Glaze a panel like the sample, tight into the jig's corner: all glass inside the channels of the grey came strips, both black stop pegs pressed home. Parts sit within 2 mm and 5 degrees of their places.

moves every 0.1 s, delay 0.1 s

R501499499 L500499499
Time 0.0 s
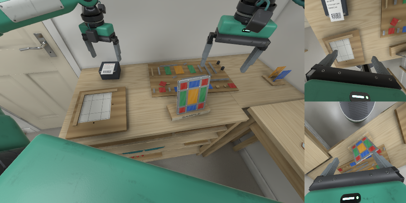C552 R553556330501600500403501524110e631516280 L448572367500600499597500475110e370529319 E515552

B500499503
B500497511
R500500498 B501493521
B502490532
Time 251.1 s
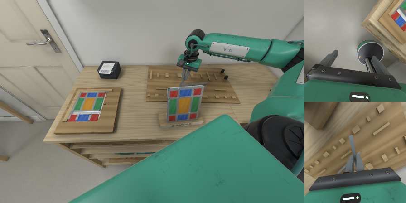C551 R542613381500600500413500550009e625552334 L372572258501600499588500547110e348545173 E472552

R449499475500510500500e471496527
R449499475500510500500e466495528
R449499475500510501500e464496527
R449499475500510501500e462495526
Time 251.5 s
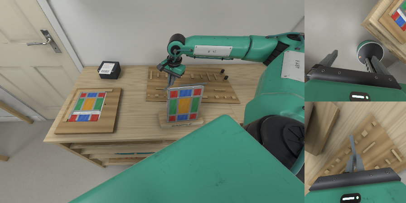C551 R521613371501600500422501562009e613551345 L372572258501600499588500547110e348546173 E472552

R449499474500510501500
R449499474500510500500
R450499475500510500500
R450499475500510501500
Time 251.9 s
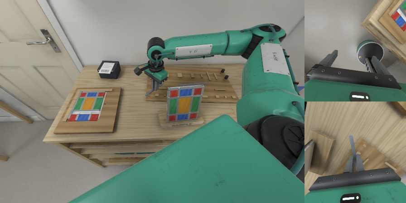C551 R497612359501600500433500574009e590548358 L372571258501600499588500547110e348545173 E472552

R450499475500510501500e447495517
R450499475500510501500
R450499475500509501500
R450499475499510501500
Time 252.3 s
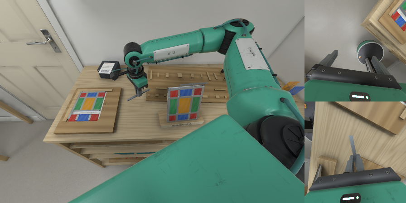C551 R478612350500600500443500582009e573547363 L372572257501600499588500547110e348545173 E472552

R450499475500510501500
R450499475500510501500e442499501
R450499475500509501500e441498497
R450499475500510500500
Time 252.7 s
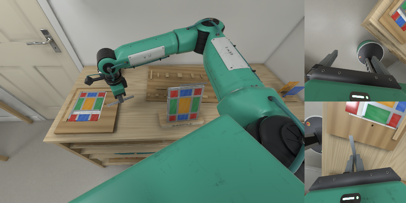C551 R457613339500600500455500589009e549547365 L372572257501600499588500547110e348546173 E472552

R450499475500510500500
R450499475500510501500
R451499475500510501500
R452500475500510501500
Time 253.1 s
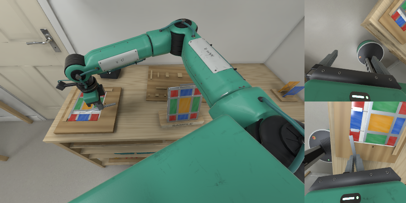C551 R436612329501600500469501595009e526547362 L372571257501600499588500547110e349545173 E472552

R453506476500510501500
R457514479500509501500
R467522484501509501500
R478526489501510501500
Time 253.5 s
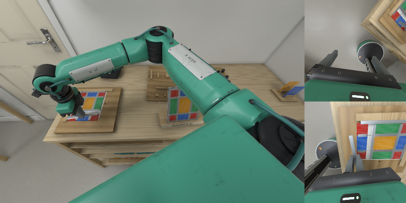C551 R416616319501600499482501598009e505549354 L372571258501600499588500547110e349545173 E472552

R489521494500510501500
R494514497500509501500
R498506499500506501500
hold
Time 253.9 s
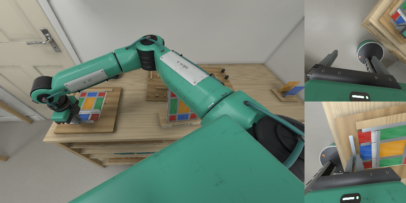C551 R411625317500600500497500600009e498555350 L372571258501600499588500547110e349545173 E472552

hold
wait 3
R503500499
hold
hold
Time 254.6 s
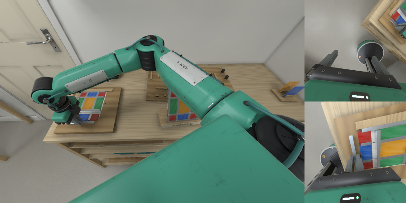C551 R411625317500600500497500600009e498555350 L372571258501600499588500547110e349545173 E472552

hold
R502503500
R502507500
R502509500
R501508499
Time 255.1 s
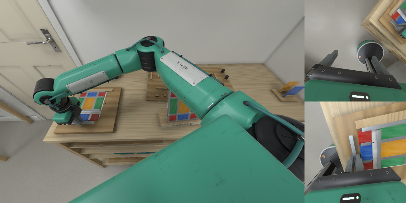C551 R412626317500600500497500600009e499556350 L372571258501600499588500547110e349545173 E472552

R501506499
R501504500
R501502500
hold
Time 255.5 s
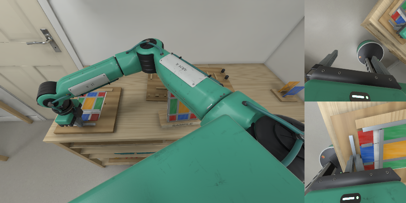C551 R412630317500600500497500600009e498558350 L372571258501600499588500547110e349545173 E472552

R501500499500499500500
hold
hold
R502500499500500500510
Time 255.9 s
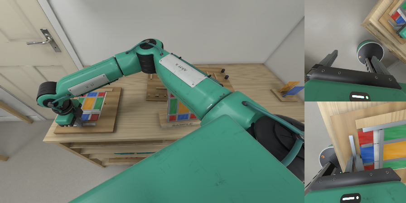C551 R412630317500600500496500600009e498558350 L372571258501600499588500547110e349545173 E472552

R502500499500500500505
hold
R501499500
R501498500
R501493498
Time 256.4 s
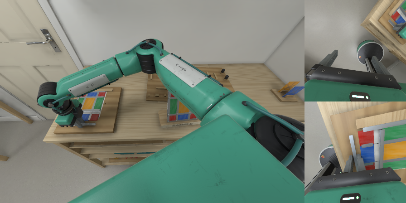C551 R412630317500600500496500600014e498558350 L372571258501600499588500547110e349545173 E472552

R501489495
R501491489
R502496483
R502502484
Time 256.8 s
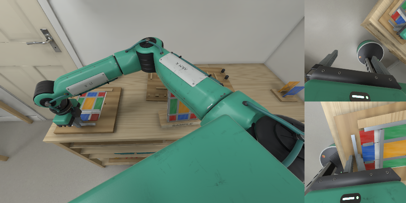C551 R412627314500600500496500600014e497556349 L372571258501600499588500547110e349545173 E472552

R501507491
R501507499
R501504506
R501501510
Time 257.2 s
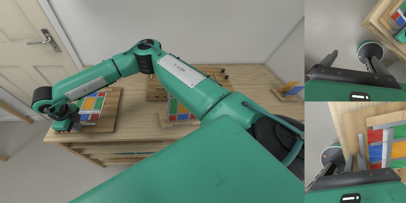C551 R412629311500600500496500600014e496557348 L372571258501600499588500547110e349545173 E472552

R502500512
R502499512
R501499513
R500499511
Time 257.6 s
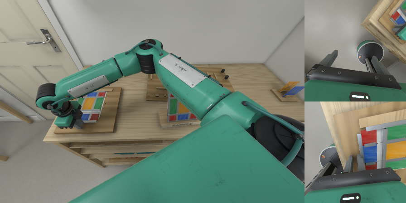C551 R412630315500600500496500600014e498558349 L372571258501600499588500547110e349545173 E472552

R501499510
R501499508
R501499506
R501499503
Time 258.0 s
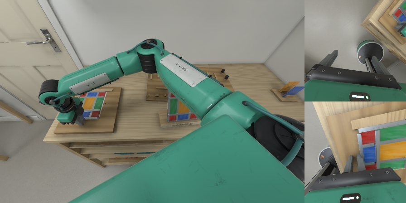C551 R412630320500600500496500600014e499558350 L372571258501600499588500547110e349545173 E472552

hold
R501498497
R501495495
R502490495e498492499
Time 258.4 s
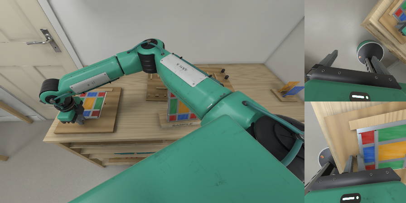C551 R412630320500600500496500600014e499558350 L372571258501600499588500547110e349545173 E472552

R502487497
R501488498
R501492499
R501495499
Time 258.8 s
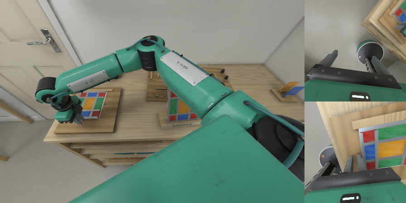C551 R412626319500600500496500600014e499555350 L372572258501600499588500547110e349545173 E472552

hold
hold
hold
R510492504500500500536
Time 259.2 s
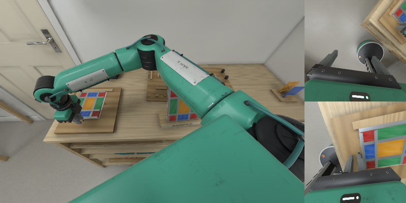C551 R412625319500600500496500600014e499555350 L372572258501600499588500547110e349545173 E472552

R520485509
R531477515
R539474517500499500500
R545477520
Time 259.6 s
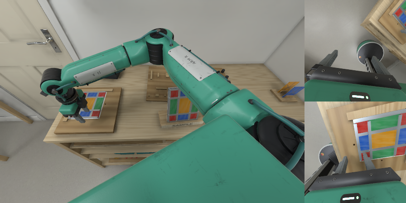C551 R421619323500600500496500600050e506551354 L372572258501600499588500547110e349545173 E472552

R548484522500499500500
R551492523
R552497523
R552499523500499499500
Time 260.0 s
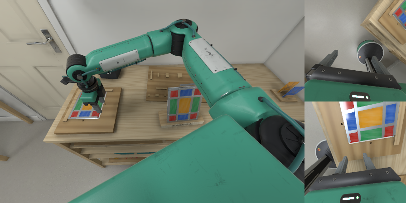C551 R440613333499600500495500600050e526547362 L372572257501600499588500547110e349545173 E472552

R551500523
R551500523e552497504
R551500523500499500500
R552499524
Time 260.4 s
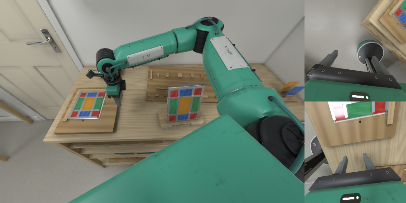C551 R461613343500600500494500600050e548546365 L372571257501600499588500547110e348545173 E472552

R552499523
R552499523500499499500
R551499523e550499489
R551499523
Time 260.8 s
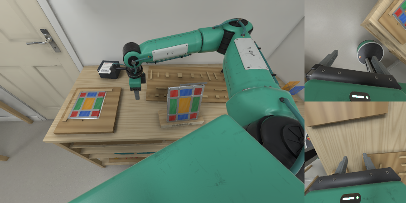C551 R482613353500600500492500600050e572547363 L372571257501600499588500547110e348545173 E472552

R550499523
R551500523
R551500523500499500500
R551499523e544502477
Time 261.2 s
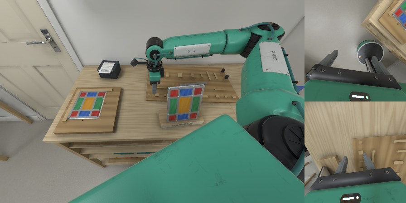C551 R503612363500600500492500600050e593547356 L372571257501600499588500547110e348545173 E472552

R551499523500499499500e539501477
R551499523e537504476
R551500522e534504475
R550500523
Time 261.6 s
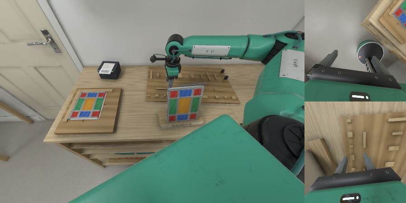C551 R524614373500600500491500600050e611550346 L372572258501600499588500547110e348546173 E472552

R550499523501499500500
R551499523
R551500522
R550501522500499499500
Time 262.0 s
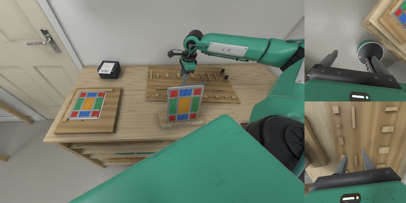C551 R547613384499600500490500599050e626552333 L372571258501600499588500547110e348545173 E472552

R548502522
R542502519
R534502515
R524501510
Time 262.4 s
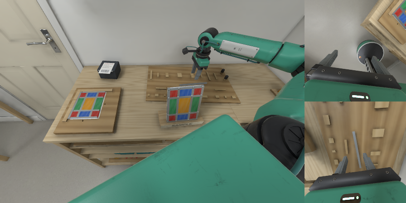C551 R563614392500600500489500599050e630554328 L372571258501600499588500547110e348545173 E472552

R515501506500499500500
R507500502
hold
hold
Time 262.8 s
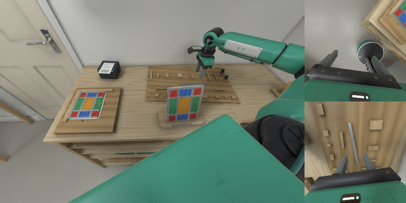C551 R569615394500600499488501599050e632554325 L372571258501600499588500547110e348545173 E472552

hold
hold
hold
R498499499
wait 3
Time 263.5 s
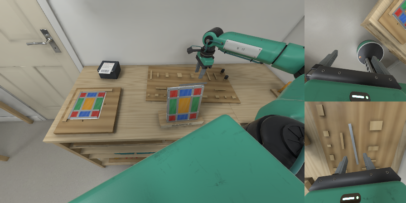C551 R568615394500600500488500599050e632554326 L372571258501600499588500547110e348545173 E472552

R498509498501500500468
R496519497
R495527497
R495529497e496500506
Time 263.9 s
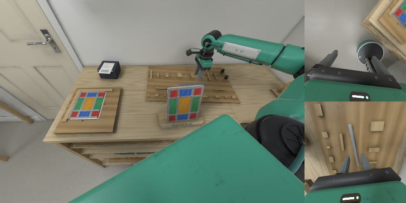C551 R567619394500600500488500599025e632555326 L372571258501600499588500547110e348545173 E472552

R497526497e497500506
R498520498e497501505
R500515498e497503504
R500511499e497502504
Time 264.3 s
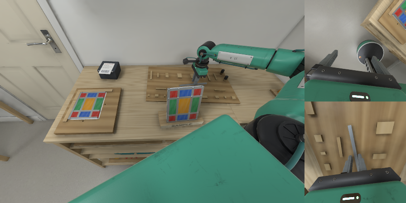C551 R566630393500600500488500599018e630556328 L372572258501600499588500547110e348546173 E472552

R500506499e498500503
hold
hold
R501499499
